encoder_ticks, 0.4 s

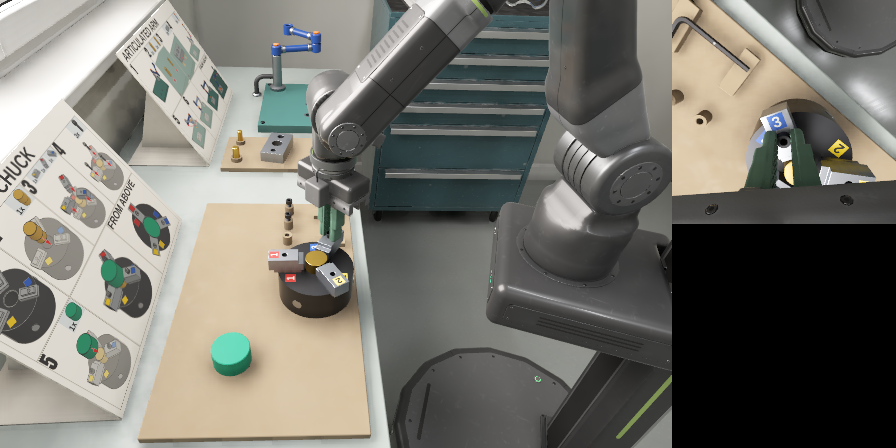R joints -27 35 105 0 40 -39, 448 123 110, 0 0 -100, -91 41 0, 12. Torso joints 471. Base. Camera 275 678 602, 22 -74 -64, -95 -31 4
1744,2449,3240,2048,2503,1606,12,471,0,0,2048

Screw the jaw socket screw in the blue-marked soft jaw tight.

1743,2450,3240,2049,2503,2178,0,471,0,0,2048
